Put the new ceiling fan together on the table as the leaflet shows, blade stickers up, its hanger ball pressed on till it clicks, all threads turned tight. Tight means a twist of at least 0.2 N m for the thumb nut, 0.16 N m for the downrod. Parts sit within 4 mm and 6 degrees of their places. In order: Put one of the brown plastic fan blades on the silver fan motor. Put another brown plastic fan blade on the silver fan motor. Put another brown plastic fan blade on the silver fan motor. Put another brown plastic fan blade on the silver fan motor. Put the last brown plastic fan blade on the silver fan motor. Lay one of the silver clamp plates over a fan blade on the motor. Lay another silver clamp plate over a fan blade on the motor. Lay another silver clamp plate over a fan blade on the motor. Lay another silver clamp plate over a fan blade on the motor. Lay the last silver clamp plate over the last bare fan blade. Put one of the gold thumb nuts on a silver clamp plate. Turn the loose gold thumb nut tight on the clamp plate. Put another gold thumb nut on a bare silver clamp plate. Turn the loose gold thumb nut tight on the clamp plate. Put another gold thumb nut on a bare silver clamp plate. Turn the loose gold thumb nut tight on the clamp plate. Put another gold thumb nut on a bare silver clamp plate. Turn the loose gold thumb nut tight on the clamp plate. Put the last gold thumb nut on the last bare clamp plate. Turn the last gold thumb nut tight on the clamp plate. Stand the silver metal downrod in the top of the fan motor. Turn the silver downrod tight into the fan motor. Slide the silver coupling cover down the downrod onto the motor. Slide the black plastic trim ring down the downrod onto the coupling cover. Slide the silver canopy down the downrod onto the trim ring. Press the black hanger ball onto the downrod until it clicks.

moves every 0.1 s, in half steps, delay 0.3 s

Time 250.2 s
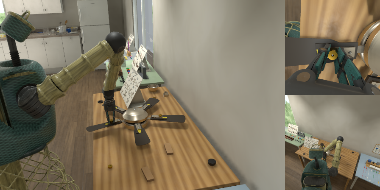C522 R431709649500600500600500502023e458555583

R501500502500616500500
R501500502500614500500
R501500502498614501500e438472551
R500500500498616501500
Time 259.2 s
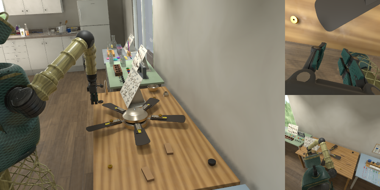C522 R390702723499600499515499401046e407562638

R519538599504414499500
R517544595502418499500
R513542582502428499500
R510534566504442499500
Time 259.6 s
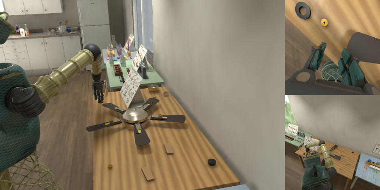C522 R395706745500600499573500432046e412585645

R506522546504458499500
R501514529502474499500
R498506513
hold
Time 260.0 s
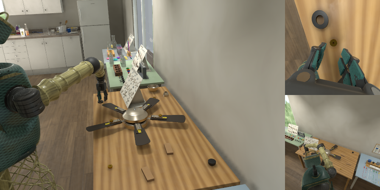C522 R399714763499600499598500479046e406608654

R498498501502500499500
hold
hold
hold
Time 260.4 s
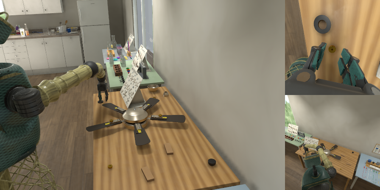C522 R399716767500600499599500490046e403613656

hold
hold
hold
R499498498
hold
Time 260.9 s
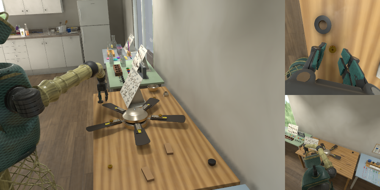C522 R399716767500600500600500490046e403613656

hold
R500500500
hold
R500506500
R499516498e503512497
R499532498e502526499
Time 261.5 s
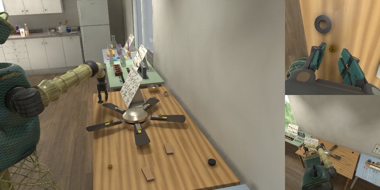C522 R399716767500600500600500490046e403612656

R501546496
R501548496
R499536498
R500522500
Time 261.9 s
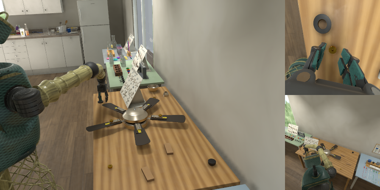C522 R399720766500600500600500490046e404615656

R500508500
hold
hold
R498498501502500499467
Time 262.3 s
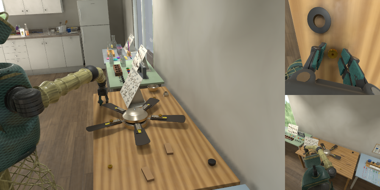C522 R399728766500600500600500490046e402621656

hold
hold
hold
hold
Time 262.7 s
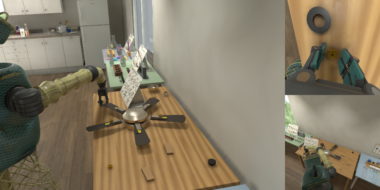C522 R399728766500600500600500490042e403621656

hold
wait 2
R502486499
R503468497500496500500
R508440485500488500500
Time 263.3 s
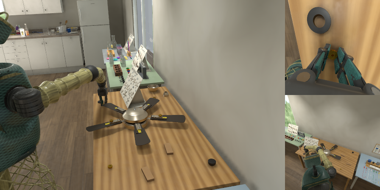C522 R399728766500600501600500490023e403620656

R515420468498476501500e546430473
R529406447498460501500e569414453
R541412424498442501500e585410436
R552438406498428501500e593424422
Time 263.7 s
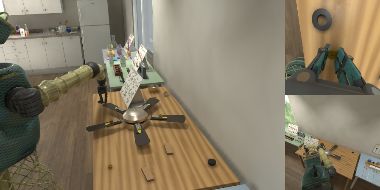C522 R400719764500600501600500496023e405614655

R558466392498418501500e601450414
R561486386496414501500
R561494386496414501500
R561498386498412501500e587484403
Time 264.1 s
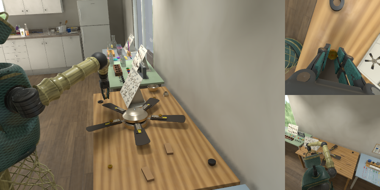C522 R410703747501600501591499541023e423595641

R556498392498416501500e581494403
R550500407498428501500e565498414
R541502424498442501500e548500432
R526506450497460499500e532506454
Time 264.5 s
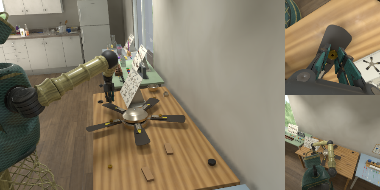C522 R422702723500600501548499588023e442588621

R516508470497476499500e517506476
R506506486498490501500
hold
hold
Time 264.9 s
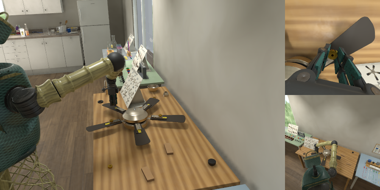C522 R430703709500600500512500599023e454588605

hold
R510500499
R522500497
R536500495
R544500494
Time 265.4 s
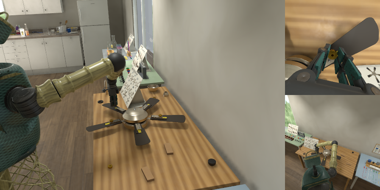C522 R431703707500600500510500600023e455589604

R536502495
R520506498
hold
R500500500
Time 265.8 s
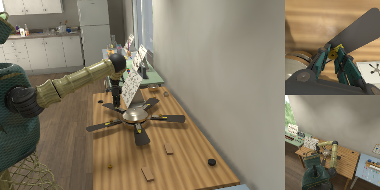C522 R438703706500600500510500600023e456590602

hold
hold
hold
R500502500
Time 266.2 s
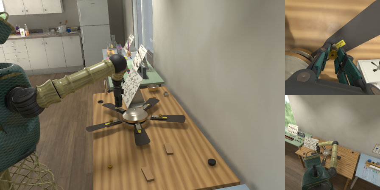C522 R441704706500600500510500600023e457590601

R499504498
R499508498502498499500
R500508500
R498508501e504512499
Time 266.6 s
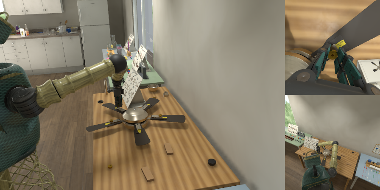C522 R441704706500600500510500600023e457590601

R498510501
R500500500
hold
hold
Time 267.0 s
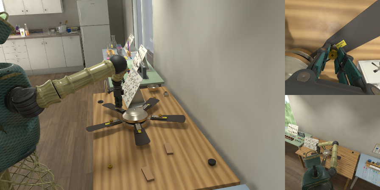C522 R441706706500600501509499600023e457591601

hold
R498500501
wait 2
R498502501500502500500
R498504501498502501500
R500506500
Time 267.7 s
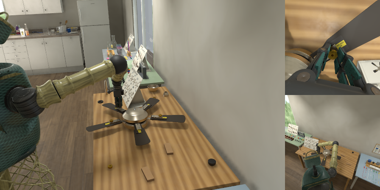C522 R441706706500600500509500600023e457591601

hold
R499506498
hold
hold
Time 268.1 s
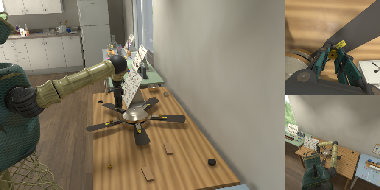C522 R441706706500600500510500600023e457592601

R499492498
R496480499
R474478504
R452486507
R450496507
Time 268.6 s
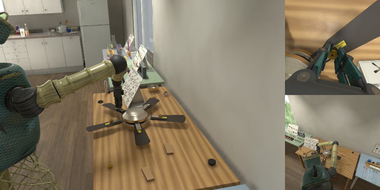C522 R441705706500600500510500600023e457591601

R462500506
R480502502
hold
hold
